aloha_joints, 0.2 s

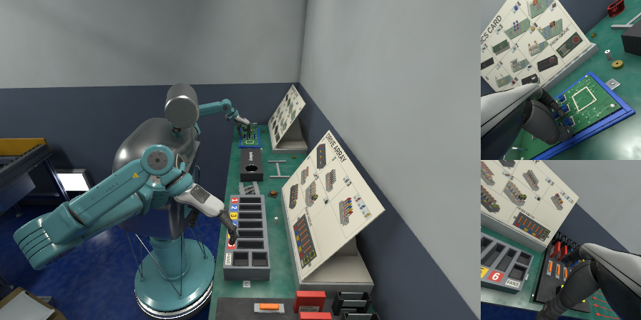R joints 85 119 -22 134 106 -88 47, 339 -419 241, 0 0 -100, 94 -35 0, 96, tips 15 -12 123, 21 106 124, 4 106 125. L joints 123 119 -97 115 82 -62 7, 389 568 41, 0 0 -100, -98 -18 0, 12, tips 15 -28 124, 15 -66 126, 6 -44 74. Torso joints 135. Base. Camera 440 -841 701, -5 86 -52, 100 4 -3
[2.147, 2.078, -1.694, 2.009, 1.424, -1.089, 0.124, 0.12, 0.015, -0.028, 0.124, 0.015, -0.066, 0.126, 0.006, -0.044, 0.074, 1.476, 2.070, -0.377, 2.341, 1.847, -1.544, 0.813, 1.00, 0.015, -0.012, 0.123, 0.021, 0.106, 0.124, 0.004, 0.106, 0.125, 0.135, 0.000, 0.000, 0.000]

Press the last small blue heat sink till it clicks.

[2.145, 2.081, -1.717, 2.006, 1.421, -1.064, 0.112, 0.12, 0.015, -0.028, 0.124, 0.014, -0.066, 0.125, 0.006, -0.044, 0.074, 1.476, 2.070, -0.378, 2.341, 1.846, -1.544, 0.814, 1.00, 0.015, -0.012, 0.123, 0.021, 0.106, 0.124, 0.004, 0.106, 0.125, 0.135, 0.000, 0.000, 0.000]
